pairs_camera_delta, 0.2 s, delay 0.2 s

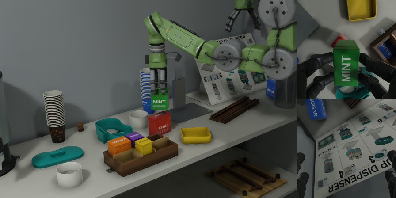R 461 -347 1995, 4 94 35, -99 8 -11, 126, tips 18 -74 147, 18 74 147, -18 74 147, -18 -74 147. L 42 -40 1595, 6 93 35, -14 36 -92, 34, tips 19 25 146, 18 -26 146, -18 -25 146, -18 25 146. Base. Camera 718, -4 -94 -35

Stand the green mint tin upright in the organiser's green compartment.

R: position x=+0 y=+0 z=-1 | L: position x=-66 y=+36 z=-87 rotation rx=-0.9 ry=-17.6 rz=-5.8 grip=-15 thumb thumb_x=+0 thumb_y=-25 thumb_z=-10 index index_x=+0 index_y=+36 index_z=-17 middle middle_x=+0 middle_y=+34 middle_z=-16 ring ring_x=+0 ring_y=-35 ring_z=-16 | base forward=+0 left=+0 turn_left=+0.0
